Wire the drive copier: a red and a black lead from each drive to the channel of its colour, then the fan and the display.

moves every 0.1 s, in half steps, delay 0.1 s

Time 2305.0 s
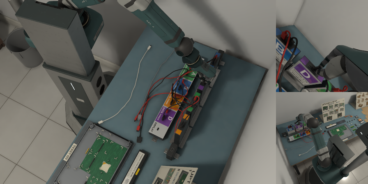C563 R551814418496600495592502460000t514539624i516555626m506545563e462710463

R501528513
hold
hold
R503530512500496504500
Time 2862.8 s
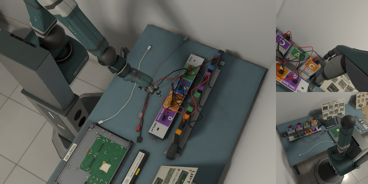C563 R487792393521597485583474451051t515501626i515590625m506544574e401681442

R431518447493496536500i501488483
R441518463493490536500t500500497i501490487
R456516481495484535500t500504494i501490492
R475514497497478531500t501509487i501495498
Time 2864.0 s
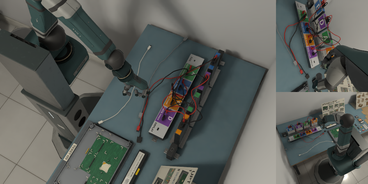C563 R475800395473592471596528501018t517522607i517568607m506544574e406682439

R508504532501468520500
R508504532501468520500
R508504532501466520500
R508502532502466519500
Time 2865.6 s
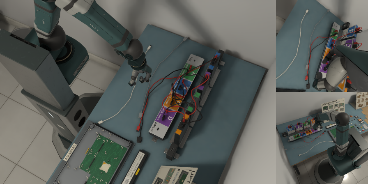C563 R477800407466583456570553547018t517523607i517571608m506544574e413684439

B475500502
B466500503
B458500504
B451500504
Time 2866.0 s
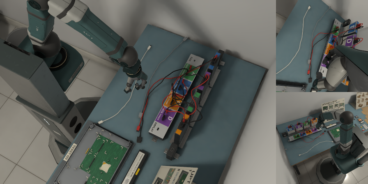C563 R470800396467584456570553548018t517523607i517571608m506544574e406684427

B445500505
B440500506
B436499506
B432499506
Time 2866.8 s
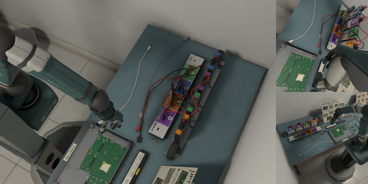C563 R445800350468584455569553550018t517523607i517571608m506544574e380684379

B432499506
B435500504
B439500503
B444500505
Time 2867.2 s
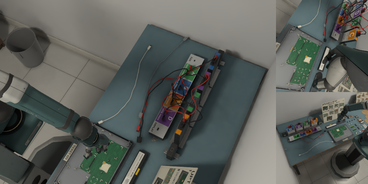C563 R432800326469584455568553551018t517523607i517570608m506544574e367684355

B450500505
B457500504
B464500504
B473500503
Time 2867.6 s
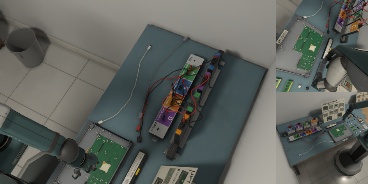C563 R424800310469584455567553552018t517523607i517571608m506544574e359684338

B481500501
B490500501
B498500497
B504500486
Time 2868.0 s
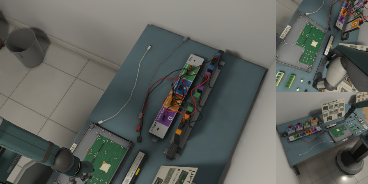C563 R422800306469584455567553552018t517523607i517571608m506544574e356684333

B509500470
R499500498 B513499455
B516499443
B518499434
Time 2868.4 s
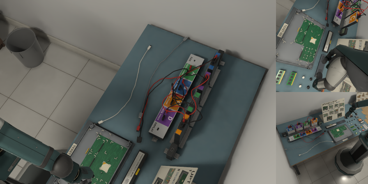C563 R421800299464584458573553543018t517523607i517571608m506544574e359684334

B519499429
R501500499 B520498427
B520498429
B519499435
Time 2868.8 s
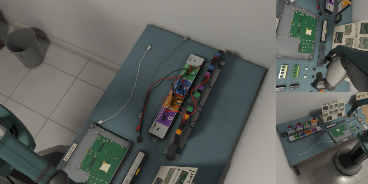C563 R417800286456584467580553527018t517523607i517571608m506544574e364684333

B516499444
B512499454
B509499467
B505499484
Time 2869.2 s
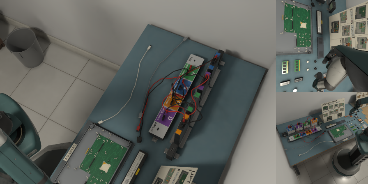C563 R413800278452584474583553515018t517523607i517571608m506544574e367684333

R501500503
hold
hold
hold
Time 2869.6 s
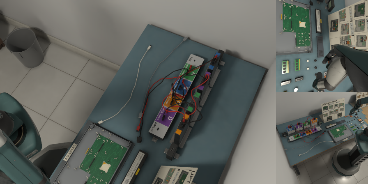C563 R413800278452584474584553515018t517523607i517571608m506544574e367684333

R503500504500498500500 B500500500
R513502518503486504500
R523504534506472510500
R529506544508466511500
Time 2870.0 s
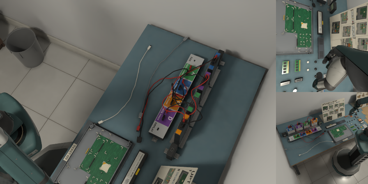C563 R415801282452583471580555524018t517523607i517571608m506544574e369685333

R528506546508466511500
R525506547508466511500
R525504547508466511500
R525504547508466511500
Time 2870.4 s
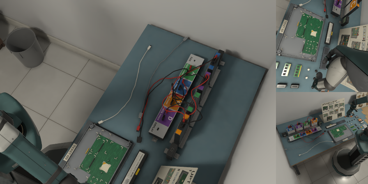C563 R421802291454580463566559546018t517523607i517571608m506544574e374686334

R523504548508466511500
R520504549508466511500
R518504548508466511500
R517502545508466511500
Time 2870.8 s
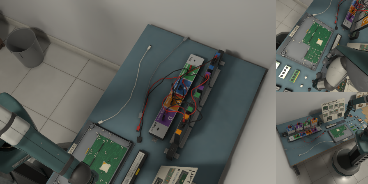C563 R426802301458579456547561564018t517523607i517571608m506544574e378687336

R516502544508468511500
R513502545508468511500
R512502547508466511500
R513502545508466511500
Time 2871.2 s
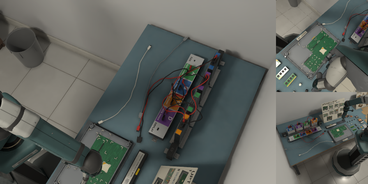C563 R430803311463578450524560576018t517523607i517571608m506544574e382688339

R516502544508466511500
R519504541508466511500
R526506538508468511500
R534508535509468514500
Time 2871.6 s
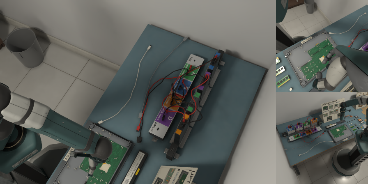C563 R434803321470578446499557582018t517523607i517571608m506544574e388690342

R542510533509466514500
R552514531510466512500
R556518531510468512500
R562526532510468512500
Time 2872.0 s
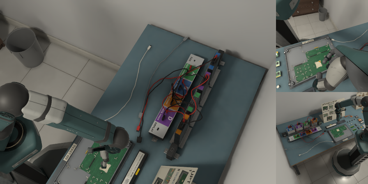C563 R445806328476580444473550583018t517523607i517570608m506544574e400697344

R566530534510468512500
R567534537511468510500
R563538539511466510500
R559542542511466513500
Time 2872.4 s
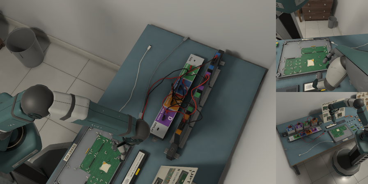C563 R459814336482582446450540577018t517523607i517571608m506544574e413710348

R556544544511468513500
R550548548511468513500
R543548551511468513500
R538552553511468513500
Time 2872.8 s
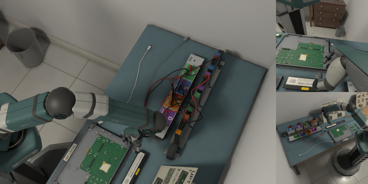C563 R470824347486585449429527565018t517523607i517571608m506544574e425726354

R532554555511470513500
R525554556511470513500
R518556557513468514500
R511558557512468515500
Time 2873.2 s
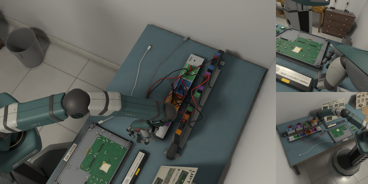C563 R476835359488588454414514549018t517523607i517571608m506544574e431745362

R507556557512470515500
R501550550511474513500
R497542541509480509500
R495524522506488505500
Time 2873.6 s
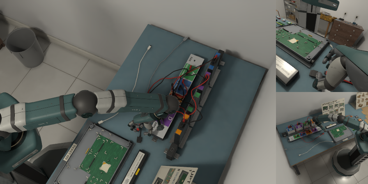C563 R476846370488590459405501532018t517523607i517571608m506544574e432762369

hold
R501500498
R501500498
R499506497
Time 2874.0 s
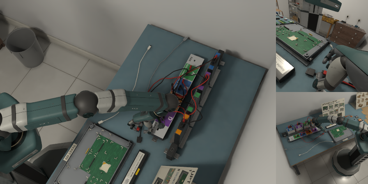C563 R476847371488591460404500530018t517523607i517571608m506544574e432763370

R496528487
R495552475503502499500
R496554473503502499500
R494542481503502499500
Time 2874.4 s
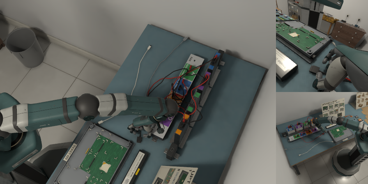C563 R475856367487591461405500531018t517523607i517571608m506544574e433768367

R496522491
hold
hold
Rt501505500i501495500
hold
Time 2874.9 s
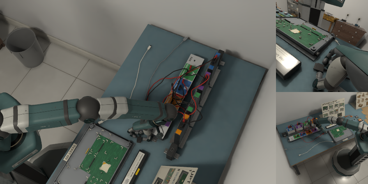C563 R475858366488592462405500531018t517523606i517571608m506544574e433769367

hold
R498504499i500495500
hold
Rt499502500i500496500
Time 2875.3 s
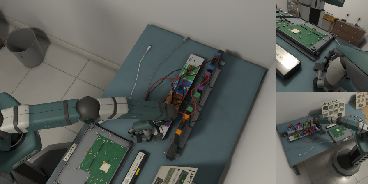C563 R475858366488592462405500531011t518528606i518565607m506544574e433769366

Rt499500500i500499500
Rt500504499i501495498m500500498
R500504500t500508497i501491496m500500497
Rt501510496i502490495m500500497
Rt500511496i502489495m500500497
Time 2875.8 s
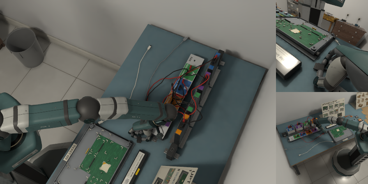C563 R475858365487592462405500531009t518529606i518563607m506544572e433769366

Rm500500497
Ri502488495m500500497
Rm500500497
hold
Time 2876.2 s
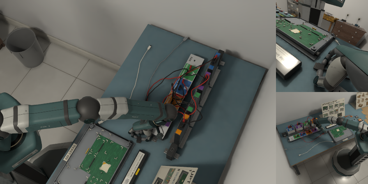C563 R475858365487592462405500531009t518529606i518563607m506544568e433769366

Rm500500497
hold
Rm500500497
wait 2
R499486502m500501499
R501464503
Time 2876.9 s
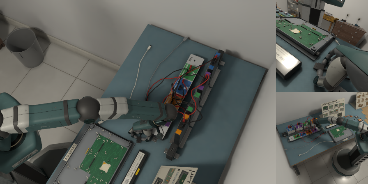C563 R475858365487592462405500531009t518529606i518563608m506544564e433768366

R503438504t500509496i502490495m500501499
R503418504t499505497i501493497
R502404505500500500500t499504498i501494498
R500394509
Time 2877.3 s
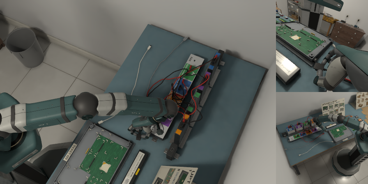C563 R475844366488592462405500531009t518529607i518563608m506545563e432754367

R495390518497498501500i501494497
R490394529496496500500t500505497i501493496
R483398541496496500500t501506497i502492496
R480408544496496500500t501507496i502490495
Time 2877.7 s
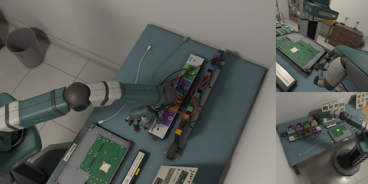C563 R474821371489591460404502529009t518530606i518563608m506545563e427737370

R485444528496496500500t500508496i502489495
R495480509t500507497i502491495
Rt499506497i501492496
Rt499503498i501494497
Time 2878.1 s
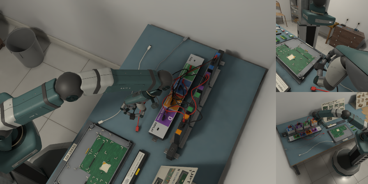C563 R472811376490590458404502527009t518530606i518563608m506545563e425732372

R499502497500500500500
hold
hold
hold
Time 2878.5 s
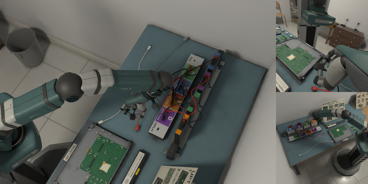C563 R472811376490590458404502527009t518530606i518563608m506545563e425733372

R503496504494510490500
R504494505485520481500
R504494506484526478500
R504496506484526478500
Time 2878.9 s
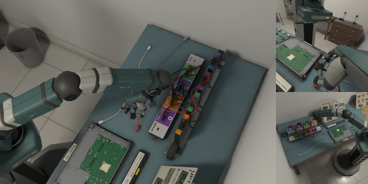C563 R473810376494587451409515538009t518530606i518563608m506545563e423729372

R504494505486526479500
R504494505487526477500
R503494504489528478500
R504494505489528478500
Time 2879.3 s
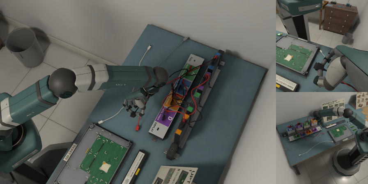C563 R473809378497582443422534552009t518530606i518563608m506545563e421724372

R505494503490530479500
R505494503490530479500
R504494502492530480500
R504492505492530480500
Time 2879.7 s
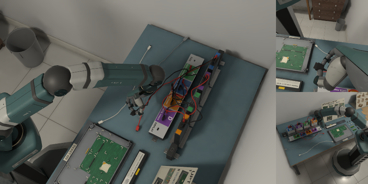C563 R474808378496578438441549564009t518530606i518563608m506545563e418719372

R504494505495530479500
R504494505495530479500
R505494503497532480500
R505494503496532482500
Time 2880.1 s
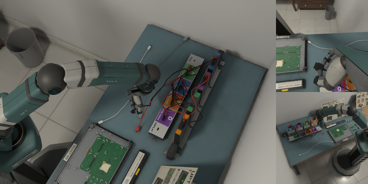C563 R475806379493576435465559573009t518530606i518563608m506545563e414714371

R504494502498532483500
R503492504498532481500
R504492505500532482500
R504494505500532482500
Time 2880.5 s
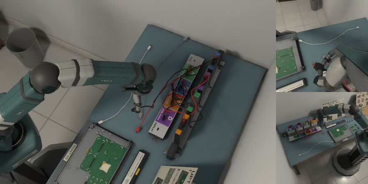C563 R476805380488576436491563577009t518530606i518563608m506545563e411710370

R504494505501534480500
R503492504503534481500
R503492504504532484500
R504494505504532484500
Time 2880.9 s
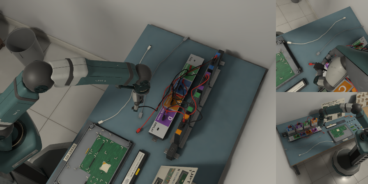C563 R476804381483579441519561577009t518530606i518563608m506545563e407705368

R504494505506534483500
R503492504506534483500
R503492504508532484500
R503494504508532484500
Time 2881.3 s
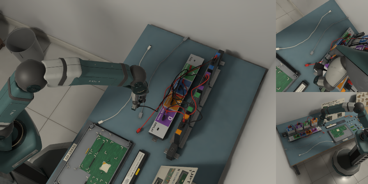C563 R477803383479584450545554571009t518530606i518563608m506545563e403701366

R502494505510532485500
R504492506510532485500
R503494504510532485500
R503494504512532486500
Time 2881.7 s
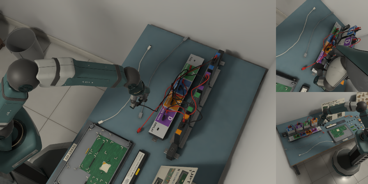C563 R478802384478589461566543561009t518530606i518563608m506545563e399697365

R503494504512532486500
R503492504514532485500
R502494505514532485500
R502494505516530486500
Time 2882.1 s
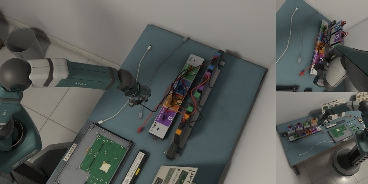C563 R478800386480595476583530547009t518530606i518563608m506545563e394694363

R503494504516530486500
R503494504518530487500
R503494504518530487500
R503494504518530487500
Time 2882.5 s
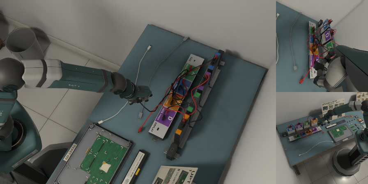C563 R479799387486599492594516529009t518530606i518563608m506545563e390692362

R503494504520528488500
R501494503520528488500
R501494503523528487500
R503494504523528487500
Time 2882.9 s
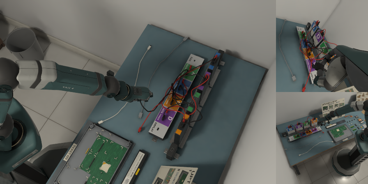C563 R480798389495599509599504510009t518530606i518563608m506545563e387690361

R502494505524526488500
R502496505523526490500
R503496504524524488500
R503496504526524489500
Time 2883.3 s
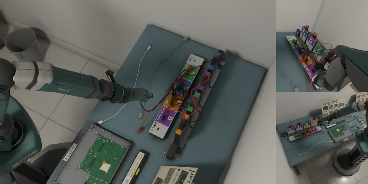C563 R481797391508596527599495491009t518530606i518563608m506545563e385689361

R500496504526524489500
R502496505528522490500
R502494505528522490500
R503496504528522490500
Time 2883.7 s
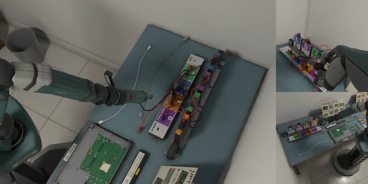C563 R482796392521588543596491472009t518530606i518563608m506545563e385688361

R503496504531520489500
R502496505531520489500
R502496505531518489500
R502496505530516490500
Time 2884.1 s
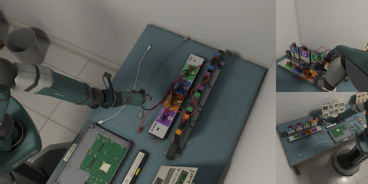C563 R483794394535574558590491457009t518530606i518563608m506545563e386689361

R501498503519510494500
hold
hold
hold
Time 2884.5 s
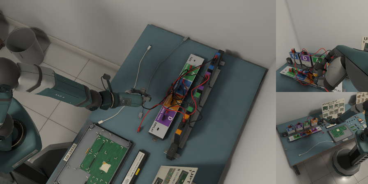C563 R483793395539568562588493452009t518530606i518563608m506545563e388690362

hold
hold
B499500504
B498500515
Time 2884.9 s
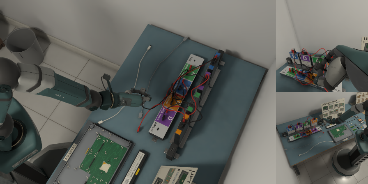C563 R483794395539568562588493453009t518530606i518563608m506545563e387690362

R500500500 B496500530
R499500502 B493500546
B491500558
R497498501 B490499567
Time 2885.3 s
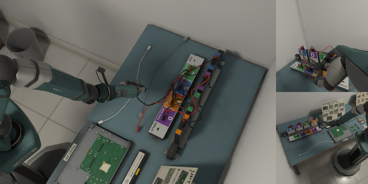C563 R473794411531568566593493464009t518530606i518563608m506545563e383690366

B489499571
Rt500503499 B489499571
B489499567
R500500500 B491499560
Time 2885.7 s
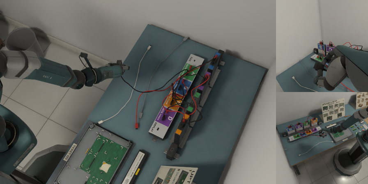C563 R453793435516568571598493484009t518529607i518563608m506545563e373690372

B492500549
B494500536
R502500499 B497500521
R502500499
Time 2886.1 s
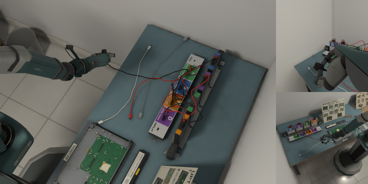C563 R439793445508568573600493495009t518529607i518563608m506545563e368690374

R503502500
hold
hold
hold
